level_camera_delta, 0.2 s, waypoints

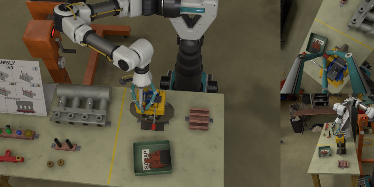R -91 1307 732, -3 96 -27, 13 27 95, 18, tips 0 -20 202, 13 -5 198, -11 -5 198. Camera 2319, -7 85 52, 100 8 0

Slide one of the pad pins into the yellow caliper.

R499500492501500501490t500503499i498501499m502500499
